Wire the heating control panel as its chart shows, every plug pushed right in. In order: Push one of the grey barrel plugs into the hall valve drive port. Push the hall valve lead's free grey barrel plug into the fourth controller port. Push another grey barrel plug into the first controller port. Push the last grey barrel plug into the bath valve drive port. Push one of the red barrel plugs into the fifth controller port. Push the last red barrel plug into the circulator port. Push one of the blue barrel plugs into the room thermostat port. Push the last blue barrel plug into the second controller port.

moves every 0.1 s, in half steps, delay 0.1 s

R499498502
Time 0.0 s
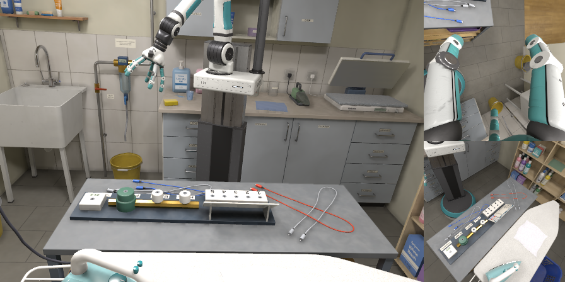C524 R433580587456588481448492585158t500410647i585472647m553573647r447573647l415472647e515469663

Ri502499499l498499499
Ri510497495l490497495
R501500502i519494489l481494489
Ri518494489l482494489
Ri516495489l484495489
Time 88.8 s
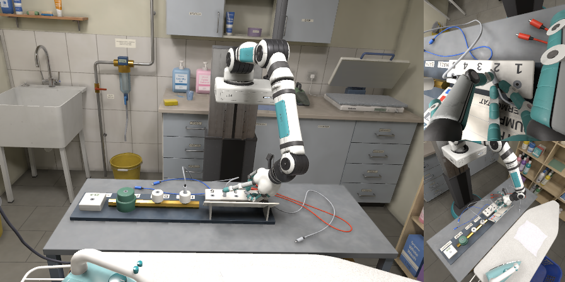C524 R551660496459577549545564438014t500486647i613464629m510512647r490512647l388463630e561537533

Rt500504497i497501503m497497497r503497497l501500500
Rt500508496i494502505m494494495r506493496l504501503
R498496502l506502505
Ri494502505l505502504
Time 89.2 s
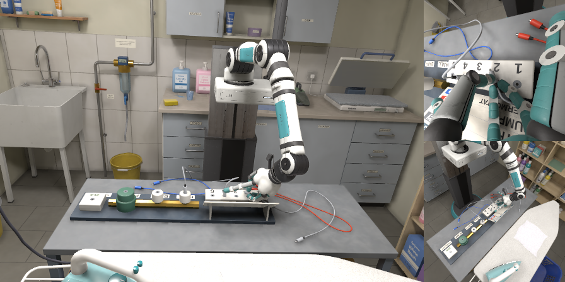C524 R551660496459577549545564438006t500492644i609465632m509509646r491509646l394465635e561537533

R498494502i494502505l503501503
R498492502i494502505l502501501
R498488502i494502504l501500500
R498482504i493502504l502501501
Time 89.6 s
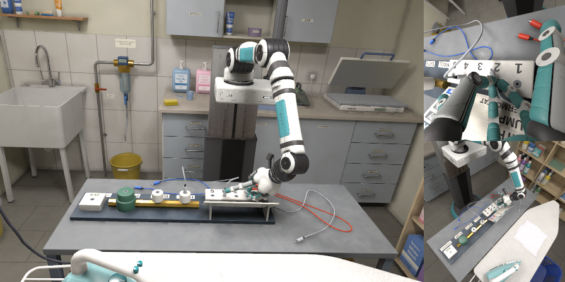C524 R551659496459577549545564438005t500492644i603467638m509508646r491508646l400467640e561536533

R498478504i493502504l505502503
R498472502i493502504l506502504
R498470502i493502504
R498480502i494502503l504501502
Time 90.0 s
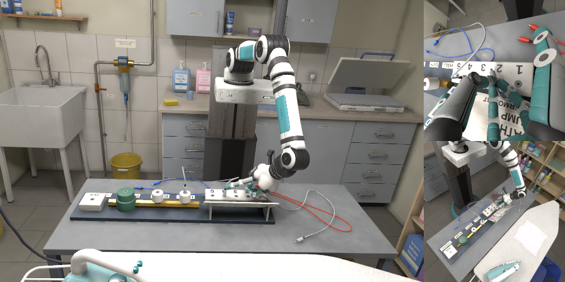C524 R551654496459577549545564438005t500492644i595470642m509508646r491508646l405469642e560532534

R498492502i495501502l501500501
Rl501500500
hold
R500496502l499500499
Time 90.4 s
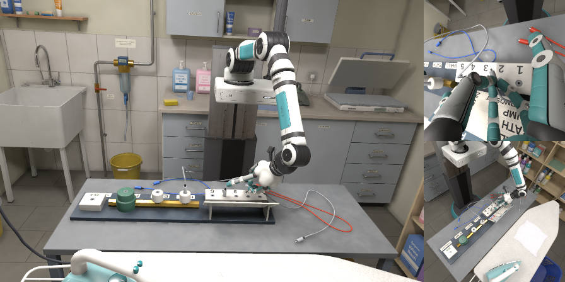C524 R551653496459577549545564438005t500492644i589471645m509508646r491508646l407470644e560531534

R504484502498500500500l501501500
R506472502496498498500l503501501
R506468504487502491500
R504468506477508484500l503501501
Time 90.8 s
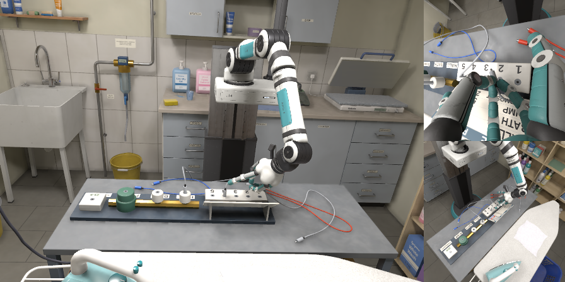C524 R552649496460579547547562437005t500492644i589471645m509508646r491508646l409471644e560525536

R500470506473512480500
R499474508473514480500
R502476506471514482500
R502476506471514482500
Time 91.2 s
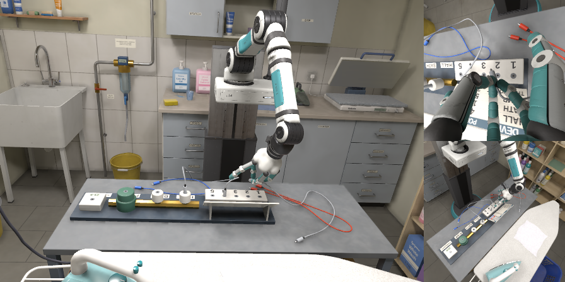C524 R553644496475591533547541422005t500492644i589471645m509508646r491508646l411471645e555509544

R499478508471514482500
R499480508471514484500
R499482508471516484500
R501484508471516484500
